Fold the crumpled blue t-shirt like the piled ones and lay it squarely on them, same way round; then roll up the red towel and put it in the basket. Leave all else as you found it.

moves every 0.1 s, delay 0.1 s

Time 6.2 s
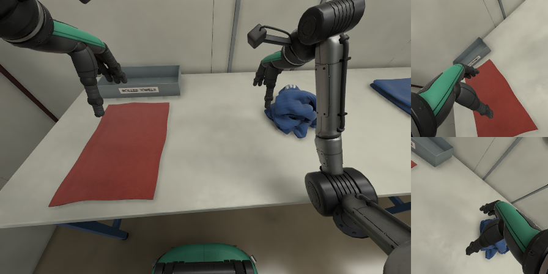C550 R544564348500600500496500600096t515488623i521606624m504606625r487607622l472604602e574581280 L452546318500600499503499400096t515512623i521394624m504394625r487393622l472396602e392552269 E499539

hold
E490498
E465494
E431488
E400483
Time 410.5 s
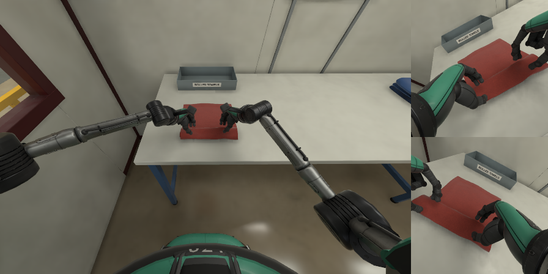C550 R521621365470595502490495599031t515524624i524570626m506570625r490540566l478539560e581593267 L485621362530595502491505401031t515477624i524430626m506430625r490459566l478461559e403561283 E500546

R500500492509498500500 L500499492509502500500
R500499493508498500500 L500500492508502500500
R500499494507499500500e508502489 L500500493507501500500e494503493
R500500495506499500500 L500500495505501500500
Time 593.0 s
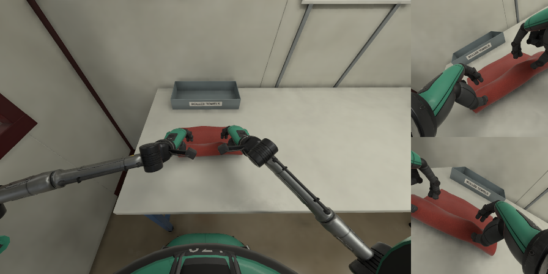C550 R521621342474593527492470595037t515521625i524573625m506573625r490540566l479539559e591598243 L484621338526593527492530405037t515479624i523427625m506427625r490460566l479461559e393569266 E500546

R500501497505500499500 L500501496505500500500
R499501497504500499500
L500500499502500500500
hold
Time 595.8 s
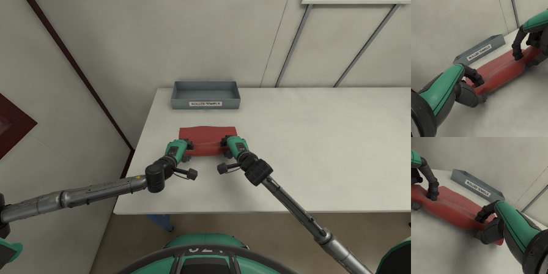C550 R521630340474588540491457590015t516535622i523564624m506566624r490540564l479539557e589600233 L484630336526588541493544410023t516473625i524435626m507434626r490460566l479461559e395576261 E500546

R500501503505501500500t500510497m499493498r500500497l501501498 L500501503504500499500t500488497i499507498m499508497r500500498l500500498
R500501503504500500500t500510497i499495498r500500497l500500498 L500501502504500499500t501482495i499510497m499511496r500500497l501500497
Rt500510497i500494498m500494498r500500497l500500498 Lt500485496i499507498m500509497r500500497
Rt500511497r500501497l500500498 Lt500490497r500500497l501499497
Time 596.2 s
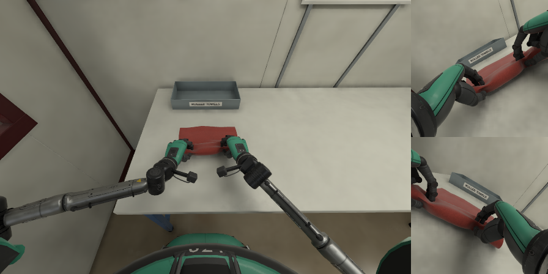C550 R521630342474585545492451587011t517537622i523561624m506564624r490540560l479540554e587601231 L484630337527585546493550413012t517466623i524439625m506437626r490460563l479461557e395577260 E500546

Rm500494498l500501498 Lt499494498i499505499m500506498r500500497
Ri499495499m499493498r500501498l500501498 Lt499497499i500504499m500505498r500500497l500500498
Ri499494499 Lt499498500i500503500r500500497l500500498
Rr499501498l500501499 Lt499499500i500502500m500504499r500499498l500499498
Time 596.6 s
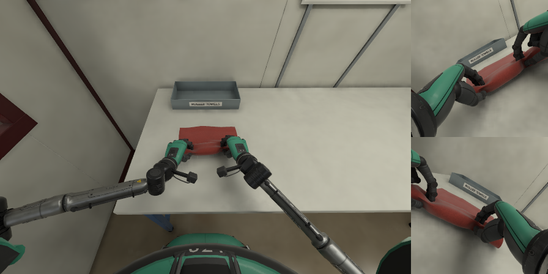C550 R521630342474585545492451587010t517537622i523561624m506563624r490541557l478541552e587601231 L484630337527584546493550414013t517467624i524439625m507437626r490460560l479460554e395577260 E500546

Rt500509497i499495499m500494499l500501499 Lr500498500l500499500
Rt500507498i499496499m500495499r500501499 Lt498498499r500499501l500500502
Rt500508498m500494499r500501500 Lt498496499r500500503
R501502501500500500500t501516495i499492498m500491497 L500501502t499489497i499505498m499507497
R500502502t501517493i499491497m500490496 Lt500481494i498509497m499511496r499500500
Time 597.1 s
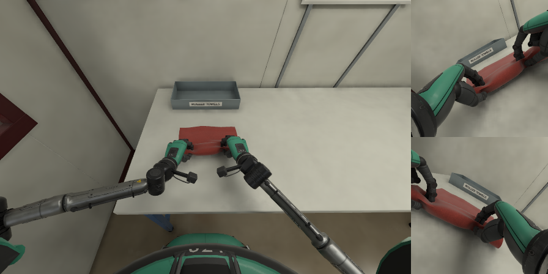C550 R521630342474585545492451587010t517536623i523560624m506562624r490542556l478542551e587601231 L484630337527584546493550414015t517469624i524440626m507438626r490459560l478460555e395577260 E500546

Rt501518493i499490497 L500500502t501478492i498511496m499513494r500500497l500499498
R500501502m499490496 L499501502
R500501502 L499501502r500499497l500499498
R500502502 L500501502l500499498
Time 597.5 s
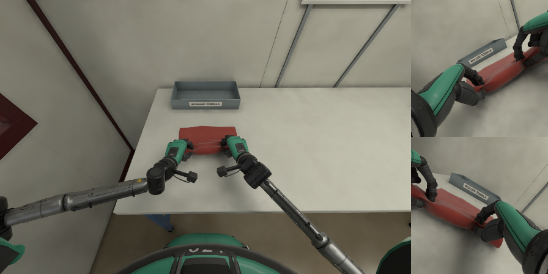C550 R521630342474585546492451587008t517537623i523560625m507562624r490543556l478542551e587601231 L484630338527584546493550414010t517464623i523440625m506439626r490459559l478459554e395577260 E500546

R500502502m499490496 Lr500499498
Lr500499498
Li498511496
hold
Ll501500499
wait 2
R501500501498500500500 L499499502498500500500
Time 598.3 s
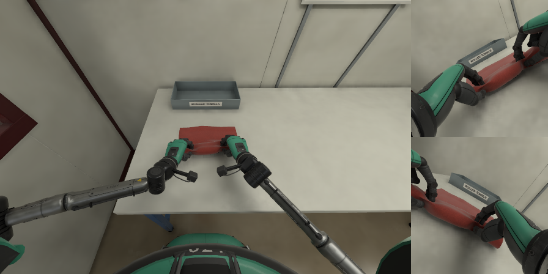C550 R521630342474585546492451587008t517537623i523559625m506561624r490543556l478542551e587601231 L485630338527584546493550414009t517464623i523440625m506439625r490457556l478458551e395577260 E500546

R501497501495500500500 L499497502495500501500
R500494501492501500500 L499494502492500501500
R500492500490500500500t501518493 L500492502490500500500
R500490499488500501500i499491497 L500490502488500500500e497486514
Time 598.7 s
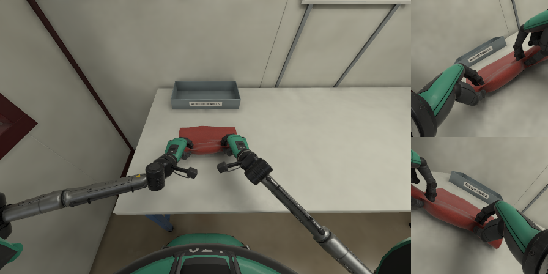C550 R521629342474588540492457590008t517537623i523559625m506561624r490543556l478542551e589600234 L484629338526587541492544410009t517464623i523440625m506440625r490457556l479458551e395575261 E500546

R500489499487500500500 L501488502487500501500
R500490503487500500500i499491497m500490497 L500489505486500501500t501481493
R500491508487500500500t501519492 L500491510486499500500
R500493511486501500500t501520492 L500493512486499500500
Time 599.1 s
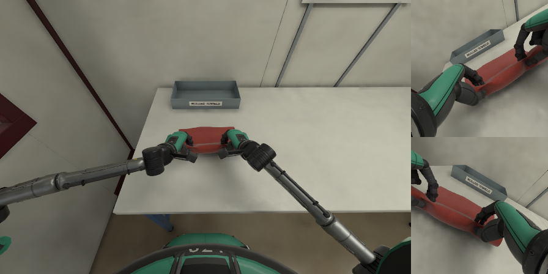C550 R521625342474593524492473596007t516537623i524558624m506560624r490543556l478542551e592597243 L484625339526594524492526404008t517465623i523441625m506441625r490457556l479458551e394569267 E500546

R500493512486501500500i498491497m499491496 L500493513486499500500i499511497m500511496
R500494512486501501500 L500494513486499500500
R500496513486501500500m499491496 L500496513486499500500t501479492
R500498513486501500500 L500498513486499500500i498510496m499511495
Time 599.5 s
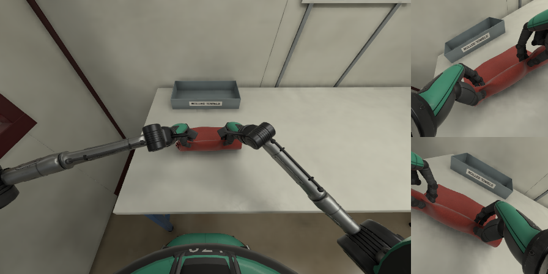C550 R521622346473596504493494600007t516536623i523557624m506559625r490543556l478542551e589596254 L484622343526597504494506400008t517466624i524443625m507442625r490457556l479458551e397565274 E500546

R500498513487501500500t502521492i499491497 L500499514487499500500t501477491
R501499513487501500500 L500499514487499500500e513492516
R501499514486501500500m500491496 L500499514486499500500e514492516
R500501513486501501500i498491497m500490496 L500501513486499500500e516495515
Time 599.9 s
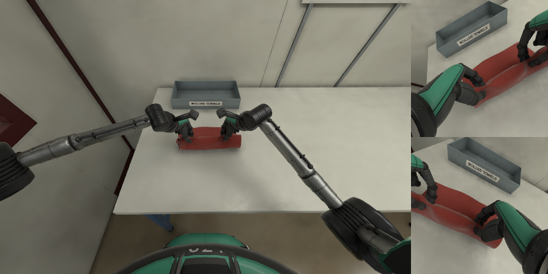C550 R521622351474595485495514599006t516536624i524557624m506559624r490543556l478542551e583593266 L484622349526595485495486401008t517467624i524444624m507443625r490457556l479458551e402563281 E500546

R500503512487501501500 L500503513487499500500i498509497e517498514
R500503512487501500500 L499504512487499500500
R500504512487501500500t502522491i498491497 L499504512487499500500
R500505512487501500500 L500505512486498500500
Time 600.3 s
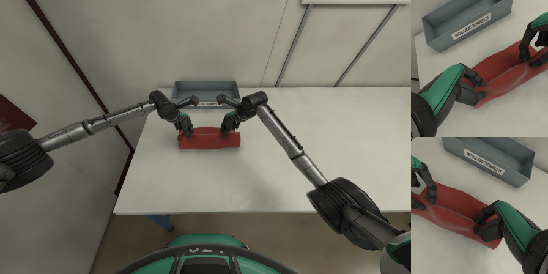C550 R521623356473590466496534594006t516536624i523557625m507558624r490543556l478542551e577588276 L484623353526590467496466406007t516467624i523444625m507444624r490457556l479458551e409561287 E500546

R501506512487501500500 L500507513487499500500i498509496
R500508511488501500500 L500509513488499500500
R500510510490500500500i499490496 L500510511490500500500
R500509508492500500500 L500509508492500500500
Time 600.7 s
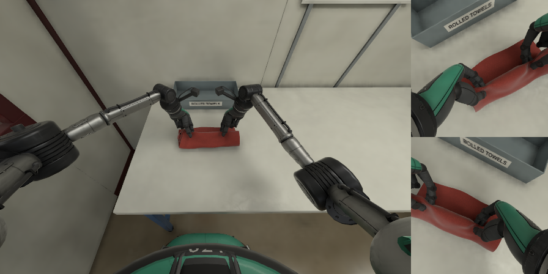C550 R521626360472582450497552586006t516536624i523556625m507557624r490543556l478542551e569582285 L484626358528582450498448414007t516467624i523445624m507444624r490457556l479458551e420562293 E500546

R500506506495500499500 L499506505495500501500
R500503503498500499500t502523491m499491496 L500503503
hold
hold
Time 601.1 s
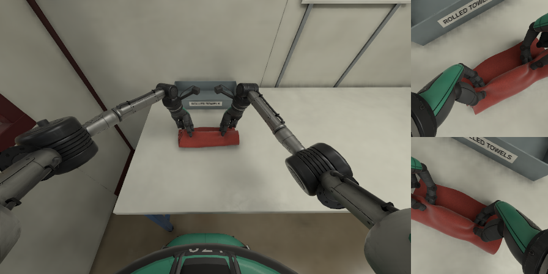C550 R521628362473577443497559581006t516536624i523556625m507557624r490543556l478542551e564576290 L484628361527577443498441419007t516467624i523445624m507444624r490457556l479458551e428561296 E500546

hold
R500500501 L499500501499500500500
R500500502 L499500502
R500500503499500500500 L500500504499500500500
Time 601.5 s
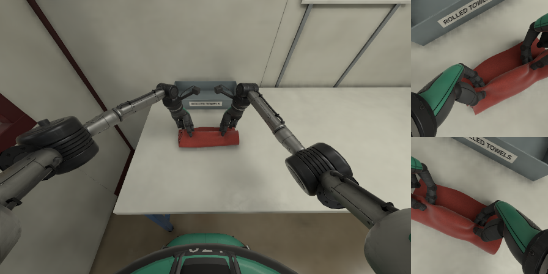C550 R521628363473577443497559581005t516536624i523556625m506557624r490543556l478542551e564576290 L484628361527577443498441419007t516467624i523445624m507444624r490457556l479458551e428561296 E500546

R500500504 L500501505499500500500
R500501505499500500500 L500501506499500500500
R500501505499500500500 L500502506498500500500
R500502504499500500500 L500502505
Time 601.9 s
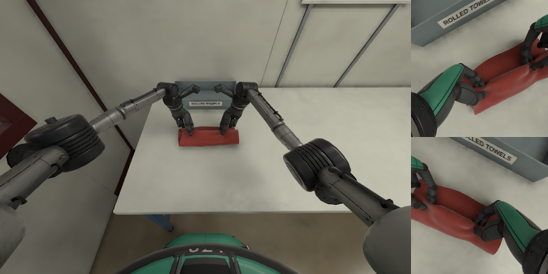C550 R521629364473577442497560580005t516536624i523556625m506557624r490543556l478542551e562574292 L484629363527576442498440420007t516467624i523445624m507444624r490457556l479458551e432561297 E500546

R500502504499500499500 L500502504
R500502503 L500501504t502476491
R500501502500500500500 L500501503499499500500
R500501501 L500501502
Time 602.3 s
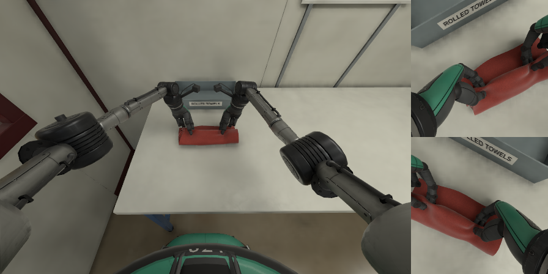C550 R521629366473576440497561579006t516536624i523556625m506557624r490543556l478542551e560571294 L484629365527575440498439421007t516467624i523445624m507444624r490457556l479458551e436560298 E500546

L500501501500500500500
hold
hold
R500500501i498491497 L500500500i499509497
R500499501t501514495i499497499m500497498r500499502l500499501 L500499501t501485495i499503499m499503498r500501502l500501501
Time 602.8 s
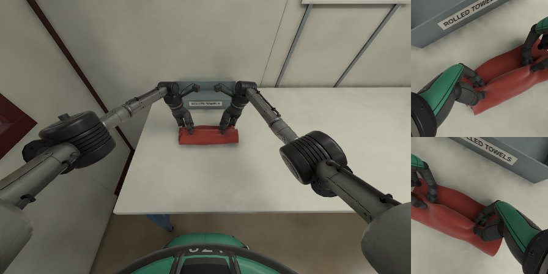C550 R521629366473576441497561579006t516536624i523556625m506557624r490543556l478542551e559571294 L484629365528575440498438421007t516467624i523445624m507444624r490457556l479458551e438560298 E500546

R500499502t500498499i500508500m500508500r500497504l501499503 L500498502t500500499i500491501m499492501r500502506l501503504
R500498502t499487500i501515500m500515501r500498508l501497506 L500498502t499511500i500484501m499485501l500501505
R500497501501500500500t499484500i500515500m500514501r500499507l501498507 L500497501501500500500t499513500i500485500m500485500l500502507
R500496500502500500500t499485501 L500496500503500500500t499513500m500488500r500500502l500501505
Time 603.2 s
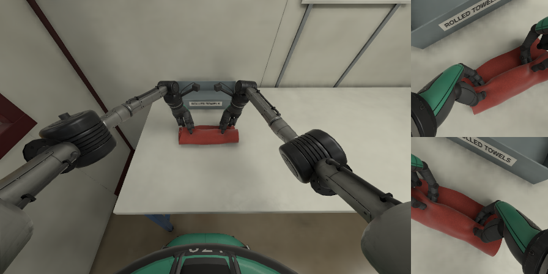C550 R521629367473576441497561579017t516532624i523564625m506565625r490540561l479540554e559570295 L484629366528575440498438421018t516469624i523436625m506436625r490459561l479460554e438560298 E500546

R500495500504500500500t500494500i500503500m500505500r500500502l500500502 L500495500505501500500t500507500i500497500m500491500r500500502
R500493500506499500500t500499500m500503500r500500501l500500501 L500493500506501500500t500501500r500500502
R501491501507499500500m499500500 L500491501507501500500m500499500r500500502
R500490501508499501500t500501500m500499500 L500490500508501500500m500503500r500500502
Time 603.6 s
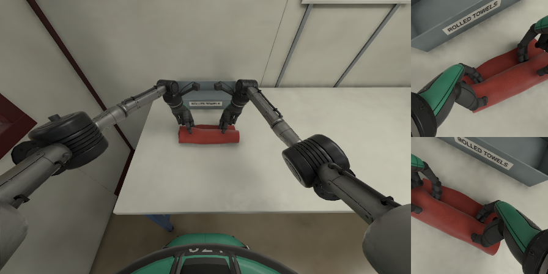C550 R521627367473579445497556583039t515520624i524573625m506574625r490540565l479539559e562573293 L484627366527579445497443418041t515481624i523427625m506423625r490459563l479461559e433560297 E500546

R500490500508499501500m500498500 L500490500509501499500m500504500r500500502
R500490500508500500500 L500490500509500499500e480497495
R500491500508500500500 L500491499508500500500e483496496
R500493498508499501500 L500492498508501500500e484497495
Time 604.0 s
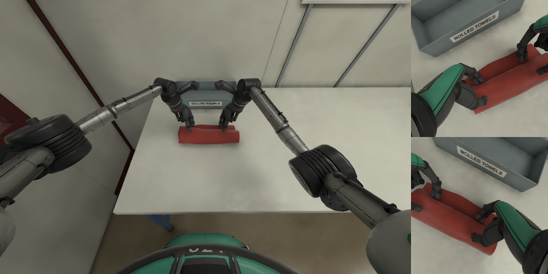C550 R521623368473585455496546589037t515521624i524573625m506573625r490540566l479539559e567578289 L484623367527585455496455411037t515480624i523427625m506427625r490459566l479461559e424560295 E500546

R501495496508499501500 L500495496508501499500
R501497494508500500500 L500496494508501499500
R500498494508500500500 L500497493508500500500
R499498494508499500500 L500498492508500500500
